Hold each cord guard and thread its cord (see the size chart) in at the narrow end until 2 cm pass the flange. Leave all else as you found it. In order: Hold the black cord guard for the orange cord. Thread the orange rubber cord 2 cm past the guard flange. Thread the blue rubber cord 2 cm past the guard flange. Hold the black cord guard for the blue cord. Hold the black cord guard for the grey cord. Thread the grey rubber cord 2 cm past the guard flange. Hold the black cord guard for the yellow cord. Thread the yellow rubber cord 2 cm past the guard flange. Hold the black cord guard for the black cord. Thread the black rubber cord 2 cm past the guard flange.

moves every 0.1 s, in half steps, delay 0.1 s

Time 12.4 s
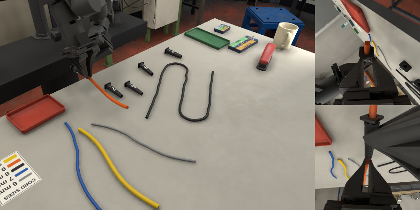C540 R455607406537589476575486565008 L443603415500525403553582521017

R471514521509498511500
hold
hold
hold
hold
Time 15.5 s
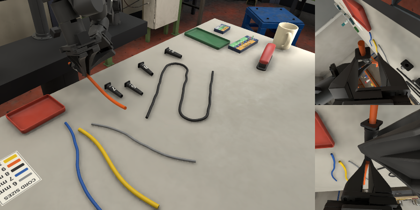C540 R454606408532592478575488565008 L443602415501523403553582520043

R528500489502496499500 L520492544518498492500
R550502471499494498500 L525502536528498489500
R569504452496488498500 L530510529536498486500
R577504440495482496500 L534514520536498486500
R583508436494478497500 L538512511536498486500
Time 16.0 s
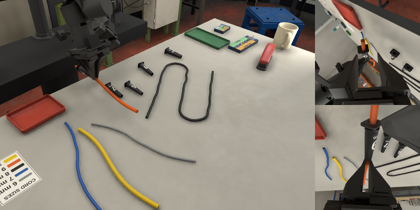C540 R462607403533592480573489568008 L448602423504540409558574535043

R585510435494478497500 L540510505536498486500
R586516437494476497500 L541510500536498486500
R580522438494476497500 L540516498536498486500
R575534441495476498500 L541520500538498485500
R568544445493478499500 L541522500538500485500
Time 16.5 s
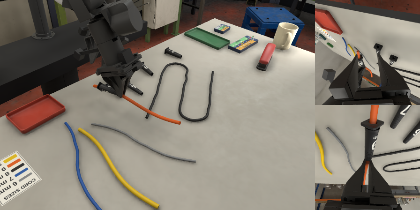C540 R482610388540590482557491581008 L457605425511566426564553556043

R549554461495482498500 L540520498538500485500
R528556477496484500500 L539518496538498485500
R512544489498490501500 L539518496538498485500
R508528493499496498520 L538518499536498486500
R505514497499498498500 L533516497531498489500
